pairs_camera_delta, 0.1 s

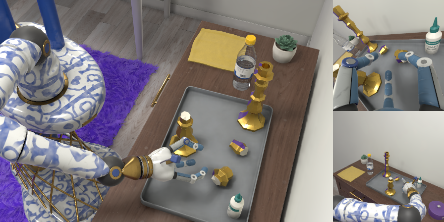R 84 135 1090, 88 -5 47, -7 97 23, 53, tips 0 -35 147, 30 17 147, -30 17 147. Base. Camera 1835, 0 -63 -77

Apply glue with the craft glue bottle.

position x=+9 y=+15 z=-7 rotation rx=-10.4 ry=+5.0 rz=+7.8 thumb thumb_x=+0 thumb_y=+0 thumb_z=+0 index index_x=+0 index_y=+0 index_z=+0 middle middle_x=+0 middle_y=+0 middle_z=+0 | base forward=+0 left=+0 turn_left=+0.0
